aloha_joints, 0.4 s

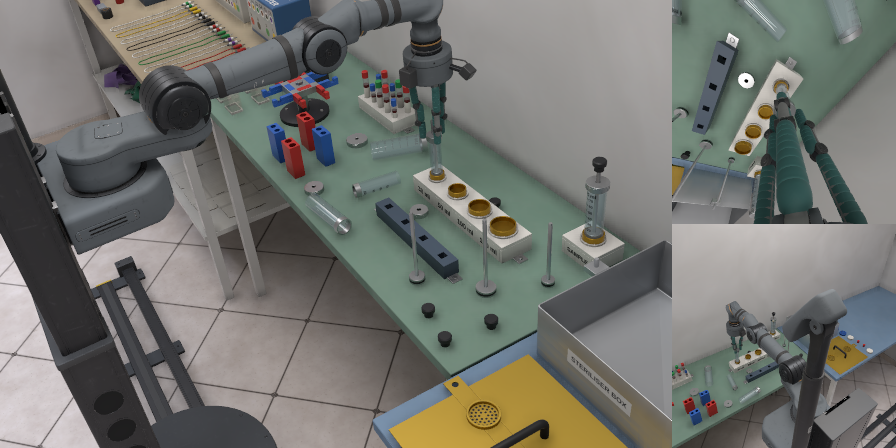R joints 13 -12 81 15 -31 100 165, 741 -43 164, 1 0 -100, 28 96 0, 32. Torso joints 861. Base. Camera -52 -1293 1069, 31 73 -60, 87 -48 -13
[0.229, -0.216, 1.411, 0.267, -0.541, 1.744, 2.873, 0.25, 0.861, 0.000, 0.000, 0.000]

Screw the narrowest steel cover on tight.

[0.248, -0.241, 1.417, 0.257, -0.537, 1.735, 2.881, 0.33, 0.861, 0.000, 0.000, 0.000]
